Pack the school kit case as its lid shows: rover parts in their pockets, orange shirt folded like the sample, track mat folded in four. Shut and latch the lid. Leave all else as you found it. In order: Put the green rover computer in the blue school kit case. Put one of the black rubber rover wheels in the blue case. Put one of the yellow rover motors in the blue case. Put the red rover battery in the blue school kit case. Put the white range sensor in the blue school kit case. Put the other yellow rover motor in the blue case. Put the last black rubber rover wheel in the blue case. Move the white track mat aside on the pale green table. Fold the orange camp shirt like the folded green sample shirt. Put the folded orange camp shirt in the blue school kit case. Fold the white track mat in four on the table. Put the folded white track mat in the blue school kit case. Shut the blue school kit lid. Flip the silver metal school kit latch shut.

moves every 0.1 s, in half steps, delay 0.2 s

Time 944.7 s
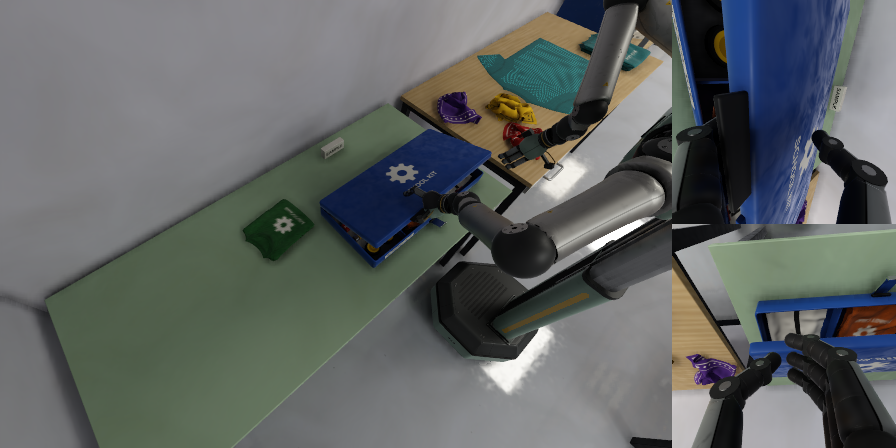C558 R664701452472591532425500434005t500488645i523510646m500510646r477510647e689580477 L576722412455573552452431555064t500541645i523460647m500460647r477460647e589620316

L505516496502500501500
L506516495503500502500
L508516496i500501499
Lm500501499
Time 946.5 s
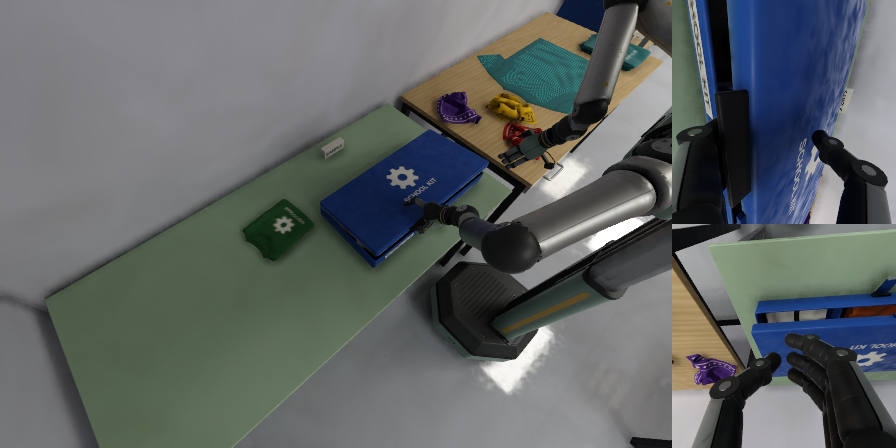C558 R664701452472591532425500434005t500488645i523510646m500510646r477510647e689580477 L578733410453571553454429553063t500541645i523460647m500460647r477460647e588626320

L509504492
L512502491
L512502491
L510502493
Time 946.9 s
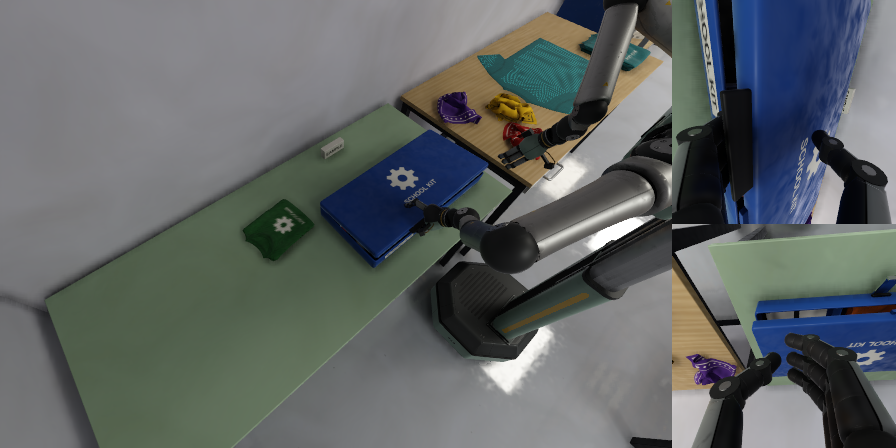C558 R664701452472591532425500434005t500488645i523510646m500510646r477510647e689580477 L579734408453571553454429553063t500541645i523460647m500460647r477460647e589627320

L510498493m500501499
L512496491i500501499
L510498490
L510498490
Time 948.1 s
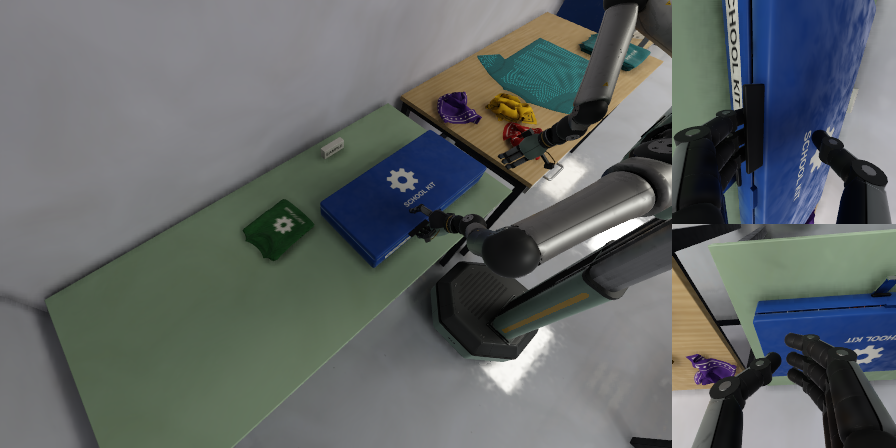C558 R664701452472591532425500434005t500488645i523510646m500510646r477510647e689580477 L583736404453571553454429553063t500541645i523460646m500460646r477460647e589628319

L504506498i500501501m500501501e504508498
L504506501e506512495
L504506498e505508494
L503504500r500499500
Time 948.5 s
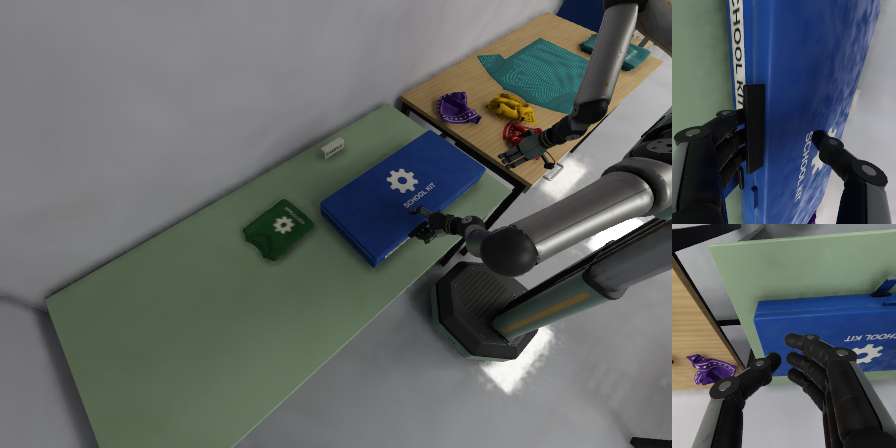C558 R664701452472591532425500434005t500488645i523510646m500510646r477510647e689580477 L583738404453571553453429553063t500541645i523460647m500460647r477461647e590630319

Lm500499500
Li500499500
hold
hold
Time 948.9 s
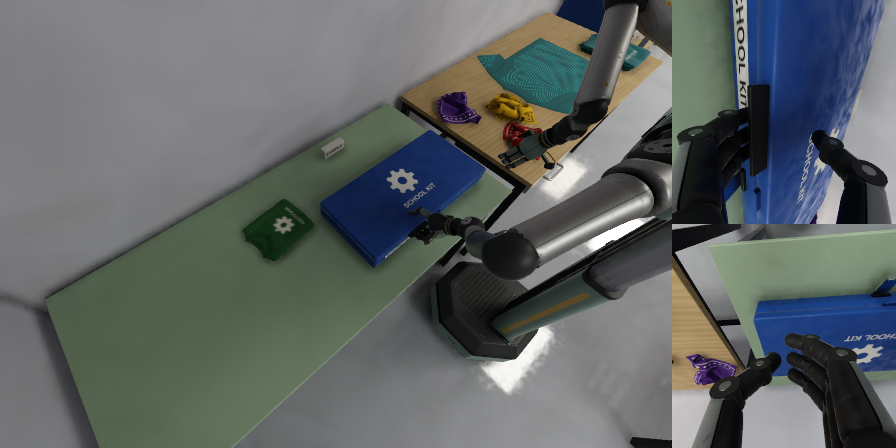C558 R664701452472591532425500434005t500488645i523510646m500510646r477510647e689580477 L583739404453571553453429553063t500541645i523461647m500460647r477460647e590631319

L509498492t500502500r500499500
L517498480
L523500477
L525500477
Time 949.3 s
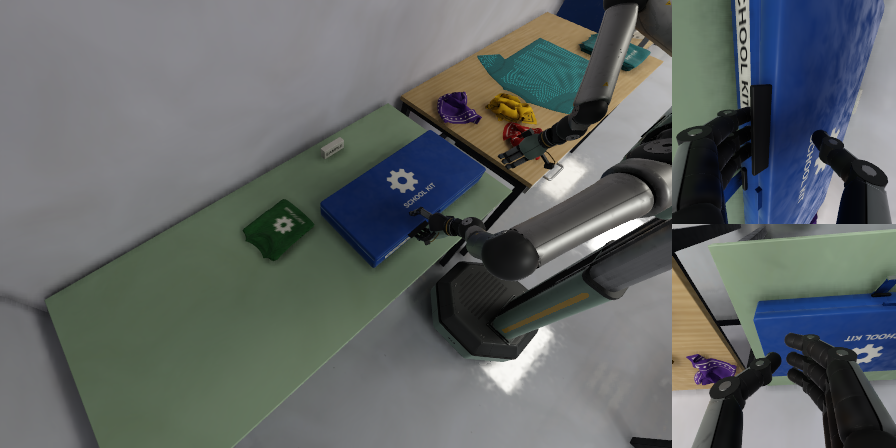C558 R664701452472591532425500434005t500488645i523510646m500510646r477510647e689580477 L585739402453571553453429553064t500542645i523460647m500460647r477460647e591631318

L531498486t500504500i500496500m500496500r500496500
L538496499503500502500t500507500i500492500m500492500r500493500
L545494507505502504500t500510500i500489500m500489500r500490500
L547494508505502504500t500510500i500491500m500491500r500491500
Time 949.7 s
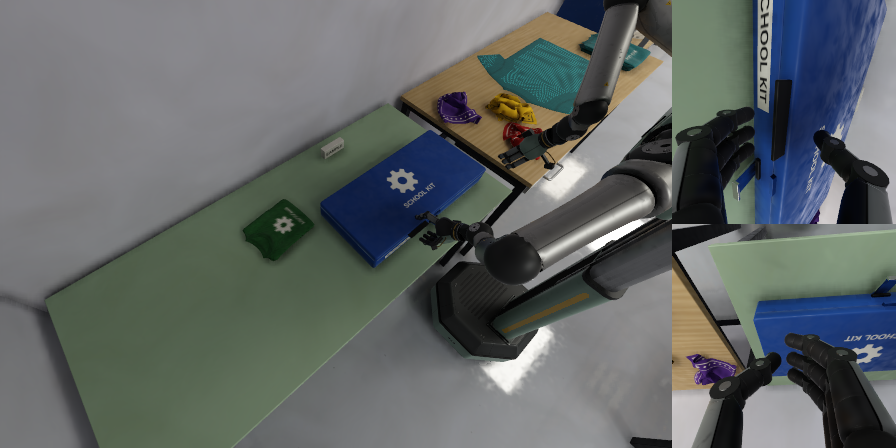C558 R664701452472591532425500434005t500488645i523510646m500510646r477510647e689580477 L591739399453570553454429553071t500545645i523456647m500456647r477456647e592633317

L544494508i500494499m500494499
L547494508503500502500t500501499i500500499m500500499r500499500
L545496514505500504500t500502500i500498500m500498500r500498500e514544515
L542500524t500505500i500495500m500495500r500495500
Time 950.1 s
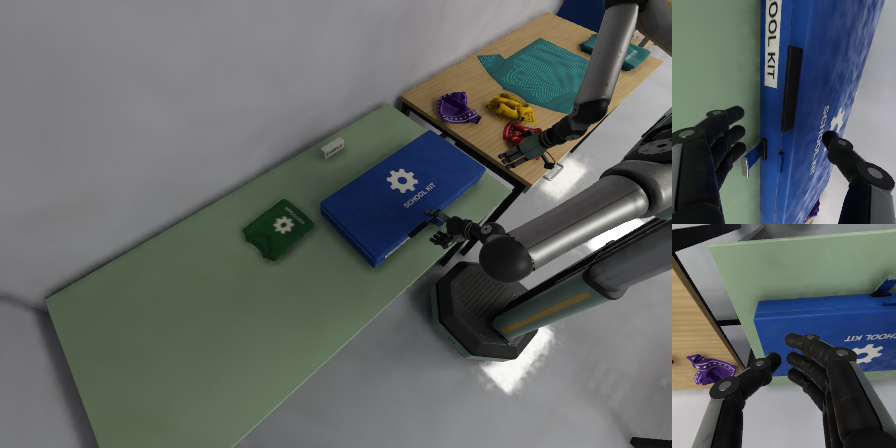C558 R664701452472591532425500434005t500488645i523510646m500510646r477510647e689580477 L601738401452568556455427551087t500553645i523448647m500448647r477448647e593640320

L543504530502498504500t500509500i500491500m500491500r500491500
L541504531502498504500t500511500i500490500m500490500r500490500
L540504533503500502500
L540502533503500502500i500496500e526546519
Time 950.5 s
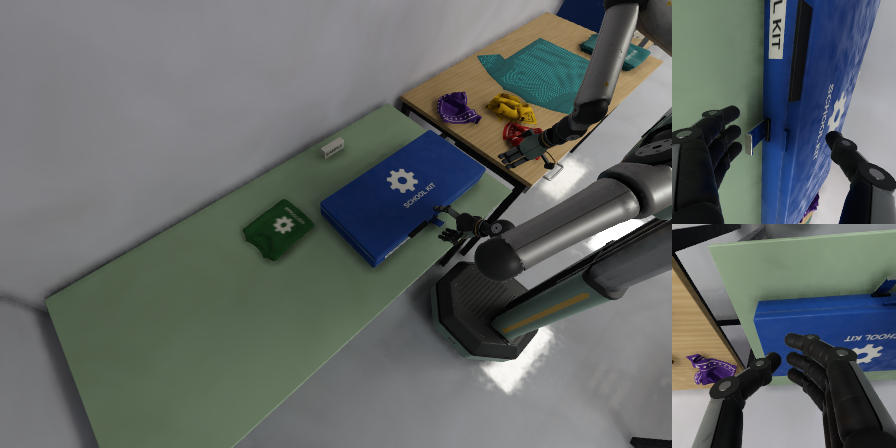C558 R664701452472591532425500434005t500488645i523510646m500510646r477510647e689580477 L610738407450566557457425549103t500560645i523440647m500440647r477440647e596651326

L530502520e522534507
L515500506r500499500e510514500
hold
hold
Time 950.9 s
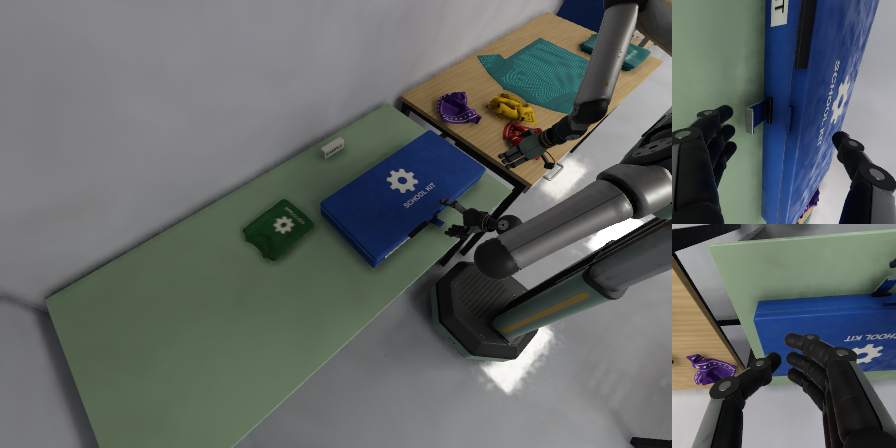C558 R664701452472591532425500434005t500488645i523510646m500510646r477510647e689580477 L615739411449565557457424548111t500565645i523437647m500437647r477437647e601658329

hold
hold
hold
L502500501
hold
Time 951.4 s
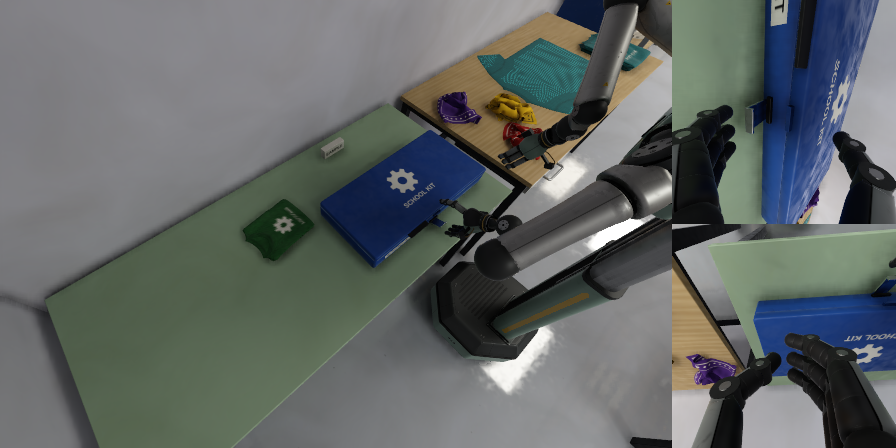C558 R664701452472591532425500434005t500488645i523510646m500510646r477510647e689580477 L615739411450564557457424548111t500566645i523436647m500437647r477436647e601658329

hold
Lt500499500
L504502501503500502500t500495500i500503500m500503500r500503500
L504506501507500508500i500504500m500504500r500504500
L506510499510500510500i500504500r500504500e521524496
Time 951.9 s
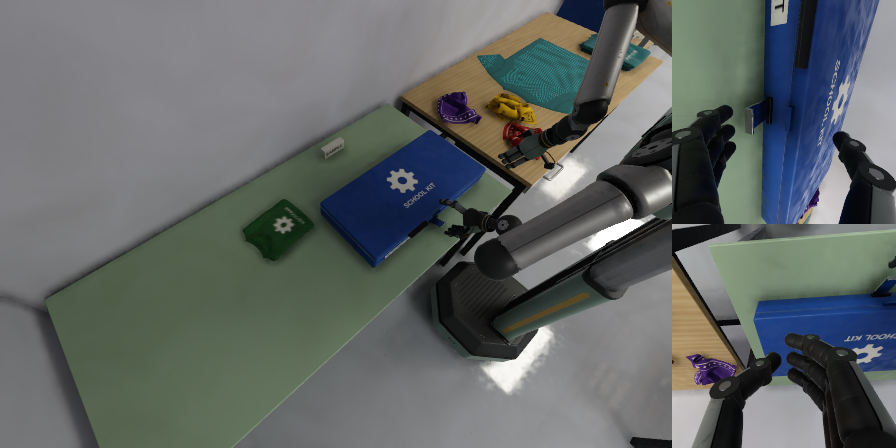C558 R664701452472591532425500434005t500488645i523510646m500510646r477510647e689580477 L615739411449564558458423548111t500565645i523437647m500437647r477436647e601659329

L504512498510500510500i500501500m500501500r500501500e524524491
L504512498510500510500t500502500i500501500m500501500r500501500e522522494
L503510500510500510500t500502500m500500499e520522497
L503510500510500507500t500497500i500502500m500502500r500502500e520520497
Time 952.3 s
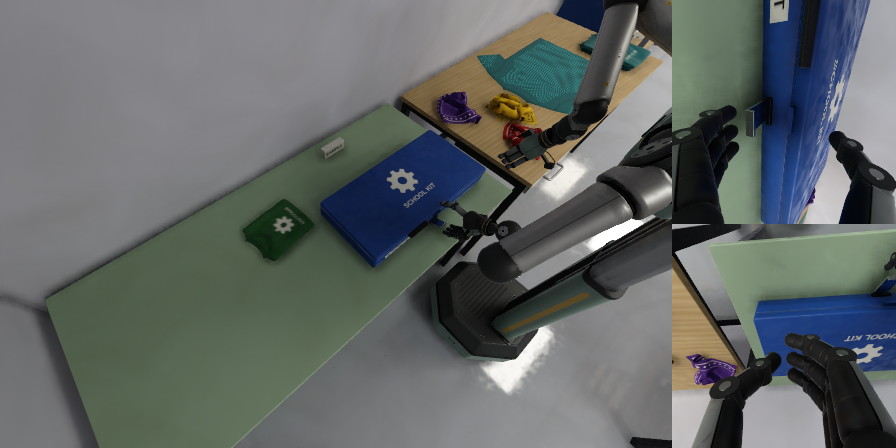C558 R664701452472591532425500434005t500488645i523510646m500510646r477510647e689580477 L615742412445556562463417542103t500561645i523440647m500440647r477440647e606664328

L502508501508500506500t500498500e516516495
L498506503505500506500t500497500i500501500r500501500e514510495
L497504508t500501500e511506496
L497502508503500502500t500499500m500501500r500501500e508504496
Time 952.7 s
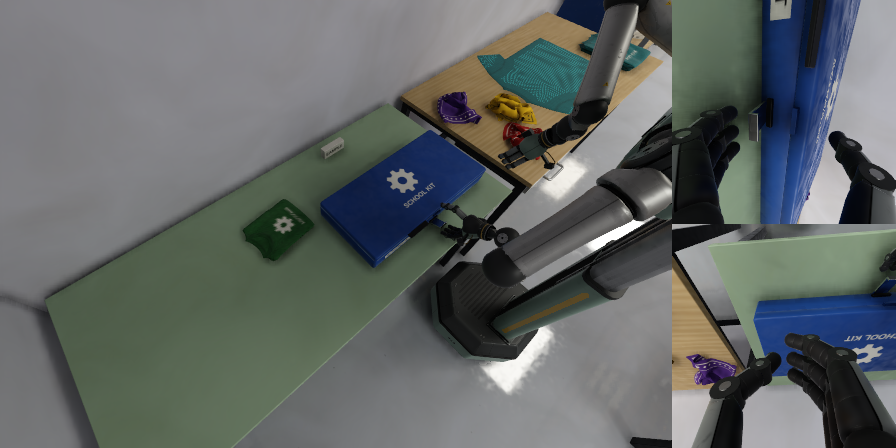C558 R664701452472591532425500434005t500488645i523510646m500510646r477510647e689580477 L615744412443549565468413537101t500560645i523442647m500442647r477441647e610668327

L495502506t500495500i500503500m500503500r500503500e504504495
L495500506t500499500i500501500m500499500r500501500e501502496
L495498506m500499500e500498497
L496496509i500499500r500499500e500498497
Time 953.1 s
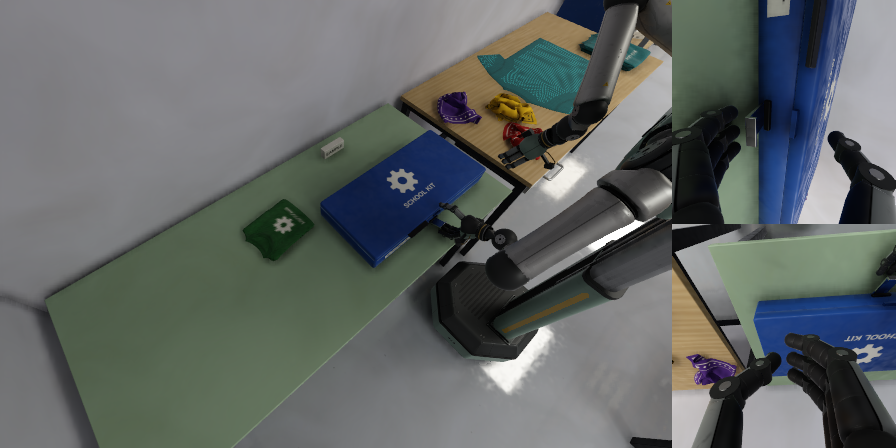C558 R664701452472591532425500434005t500488645i523510646m500510646r477510647e689580477 L613745414442547566469412535097t500558645i523443647m500443647r477443647e611669326

L497494508e500498497
L496492505e498496496
L496492505e498496496
L499490504e499496494
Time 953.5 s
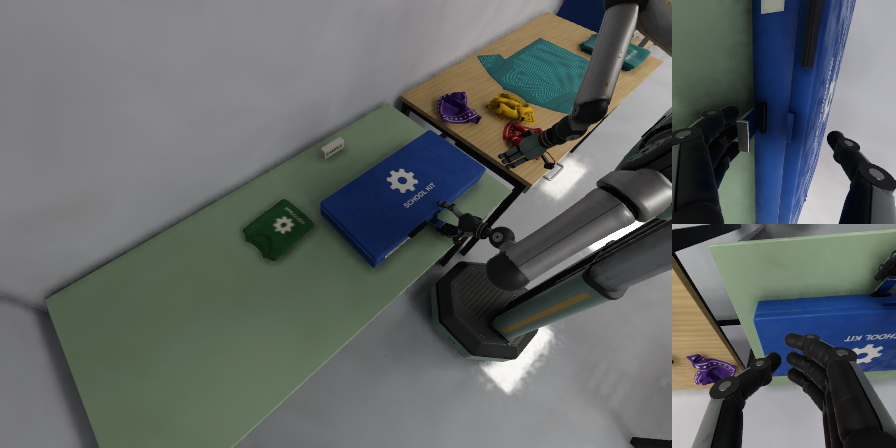C558 R664701452472591532425500434005t500488645i523510646m500510646r477510647e689580477 L612744415442547566469412535099t500559645i523443647m500442647r477442647e611668326

L500486503e499496494
L500486503e499496494
L500486503e499496494
L499484504m500503500e500496493
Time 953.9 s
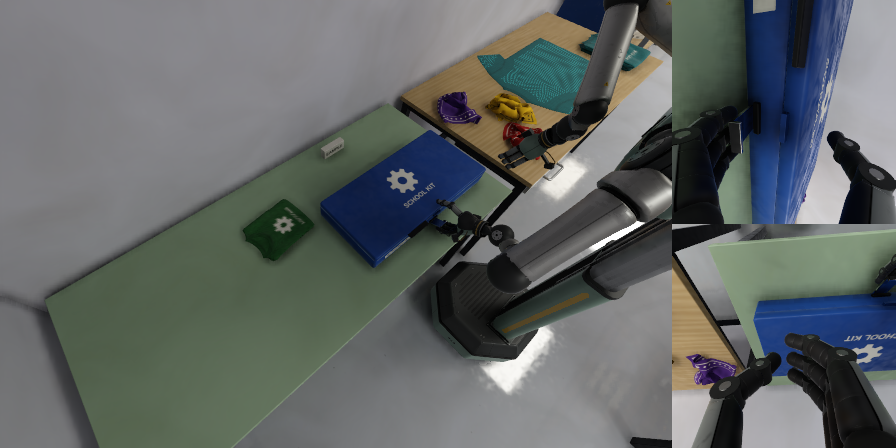C558 R664701452472591532425500434005t500488645i523510646m500510646r477510647e689580477 L611743416442547566469412535102t500559645i523440646m500440646r477442647e611667324

L499486504i500503500m500504500e500496493
L500488503m500504501
L500488503i500503501
L499486504m500503501
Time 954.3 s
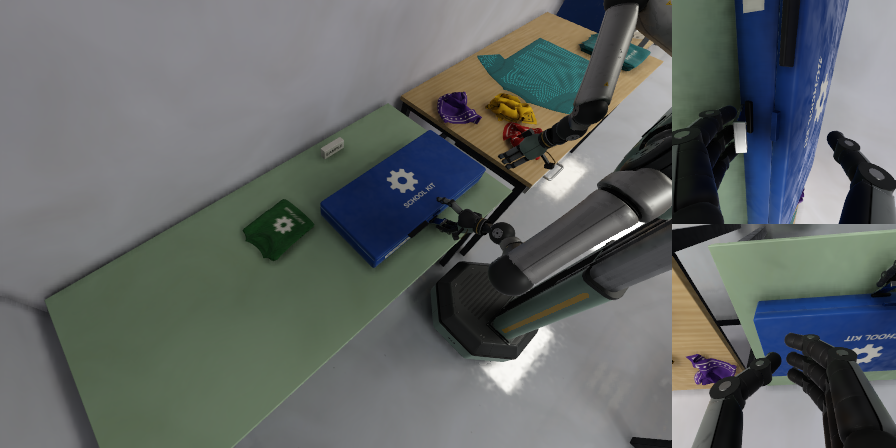C558 R664701452472591532425500434005t500488645i523510646m500510646r477510647e689580477 L611740417442547566469412536100t500559645i523441646m500441646r477442647e611666323

L499486504
L499488504i500501500
L499490504m500502500
L498490506
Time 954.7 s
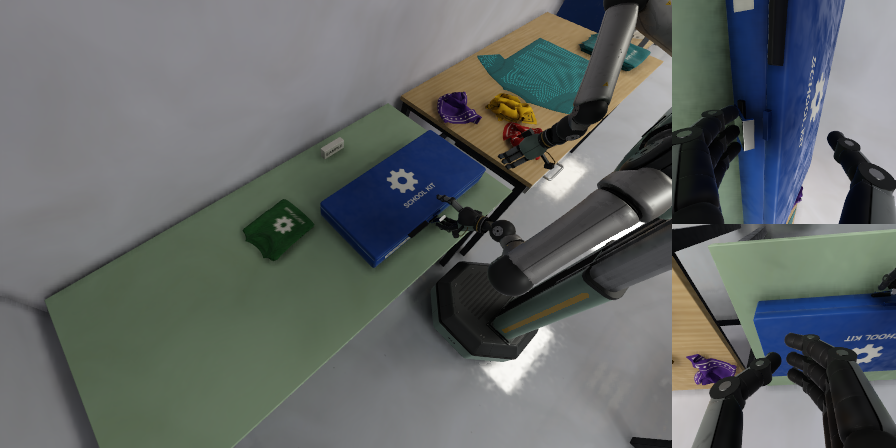C558 R664701452472591532425500434005t500488645i523510646m500510646r477510647e689580477 L610738417442547566469412536099t500559645i523443647m500442647r477442647e610666322

L498490503
Lm500501500
L502496501i500499500
hold
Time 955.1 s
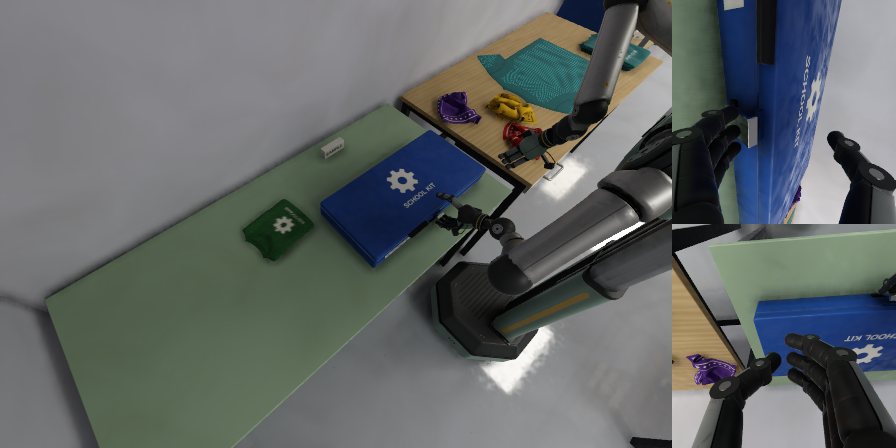C558 R664701452472591532425500434005t500488645i523510646m500510646r477510647e689580477 L609736418442547566469412535099t500559645i523443647m500443647r477442647e610665322

hold
Lm500501500
hold
L500496503
L498494503m500501500
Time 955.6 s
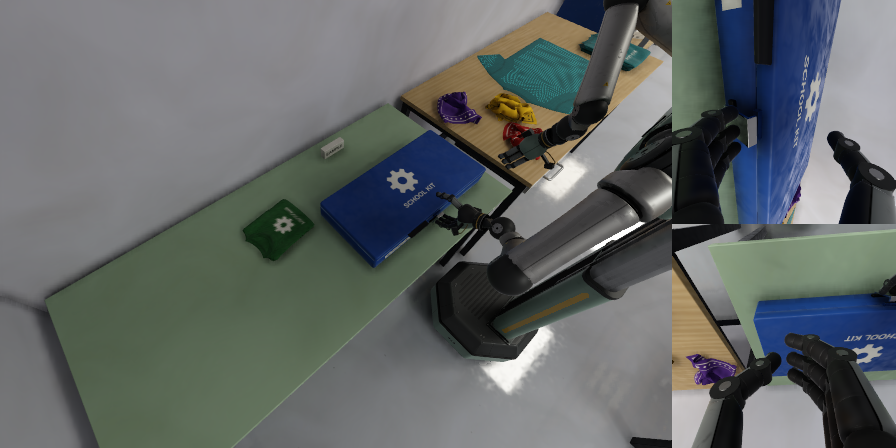C558 R664701452472591532425500434005t500488645i523510646m500510646r477510647e689580477 L609736419442547566469412535099t500559645i523442647m500443647r477442647e610665322

L498492503500500503500m500501500
L499492504m500499500
L499494504
L499496504
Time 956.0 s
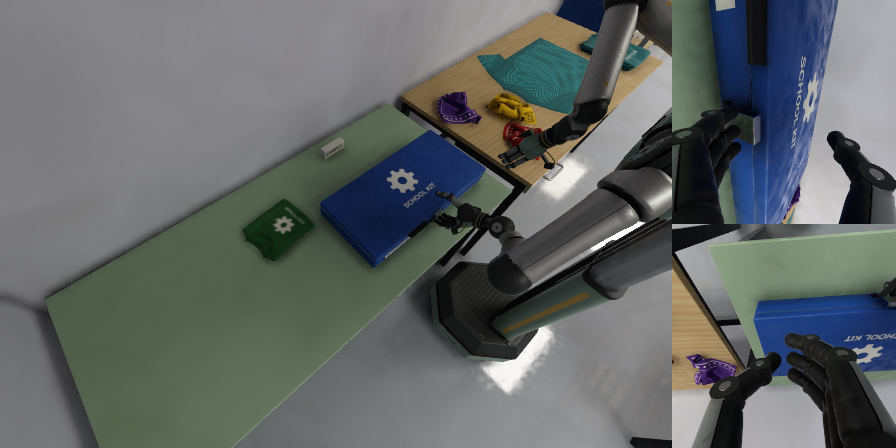C558 R664701452472591532425500434005t500488645i523510646m500510646r477510647e689580477 L608735419441547566470412535098t500559645i523442647m500443647r477442647e609665323

L499498504
L498498506
L498496506
L498496506
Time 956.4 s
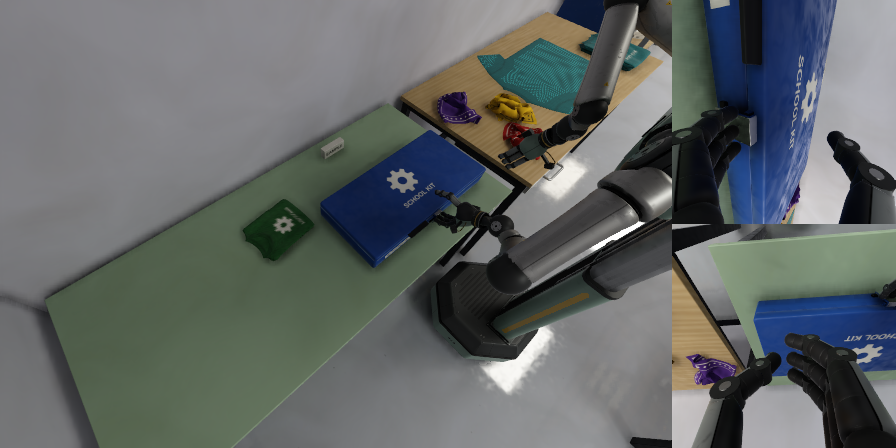C558 R664701452472591532425500434005t500488645i523510646m500510646r477510647e689580477 L607734420441547566469412536100t500559645i523442647m500441646r477442647e609664323

L495498506
L494498508
L494498508i500502500m500503501
L493498510
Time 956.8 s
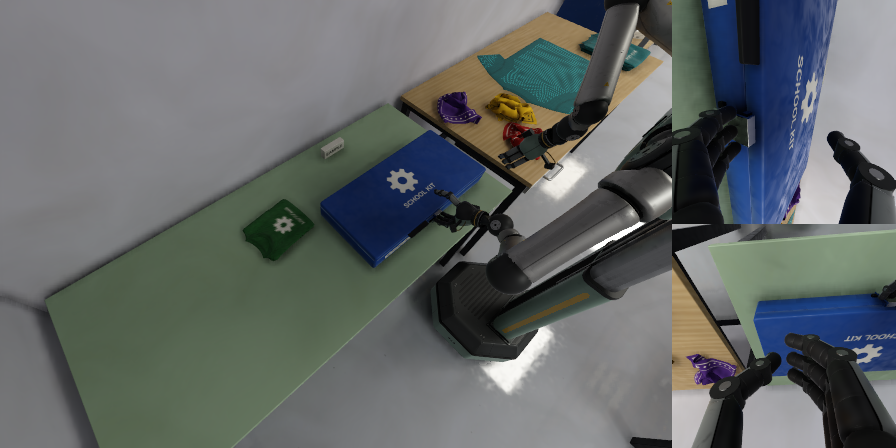C558 R664701452472591532425500434005t500488645i523510646m500510646r477510647e689580477 L607734421442548566469412536102t500559645i523440646m500440646r477442647e609664323

L492498511i500503500
L492496511i500504501m500505502
L503498500502500501500m500506502
L503500500503500502500i500505501m500507502
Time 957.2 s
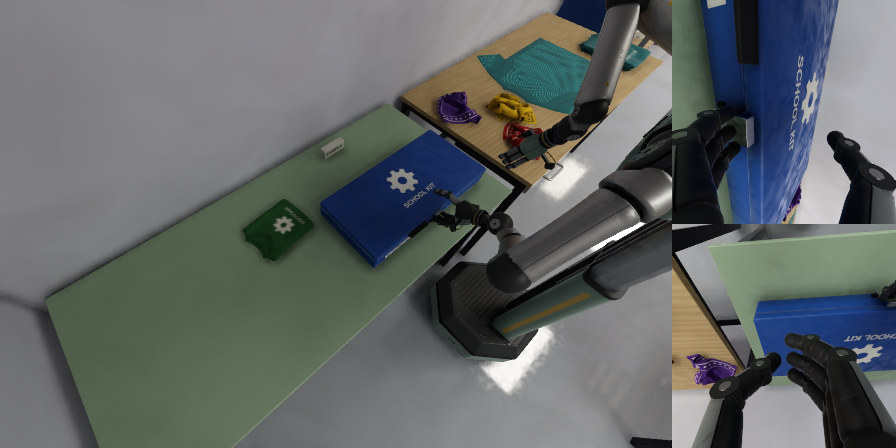C558 R664701452472591532425500434005t500488645i523510646m500510646r477510647e689580477 L607734421442549565468413537103t500559645i523439646m500439646r477442647e608664323

Li500505501
Lm500506501
hold
Lm500506501
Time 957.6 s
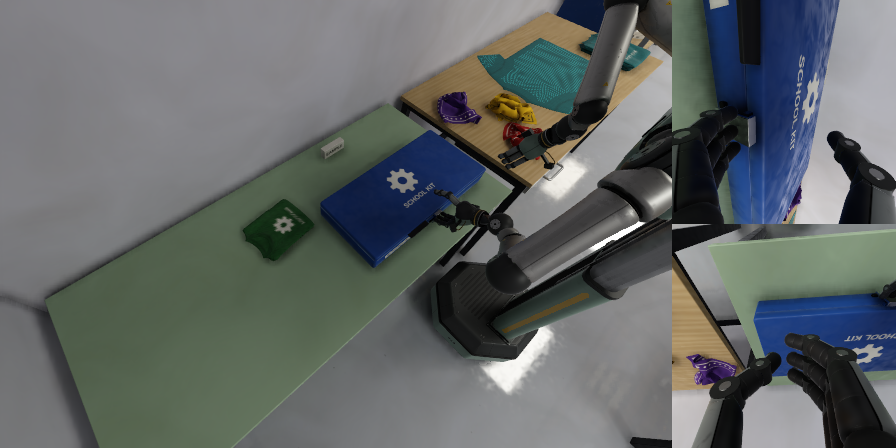C558 R664701452472591532425500434005t500488645i523510646m500510646r477510647e689580477 L607734420442549565468413537101t500559645i523442646m500441646r477442647e608664323

Rt500498499i500503500m500503500r500503499 L503496500t500504500i500499501m500502502r500497500
Rt500494499i500506500m500506500r500507499e503510510 L512492491503500500500i500498501m500501502r500496500
Rt500493500i500507500m500507500r500508500e505518516 L519492484i500497500m500501501
Re505518516 L523492477498500499500m500499500
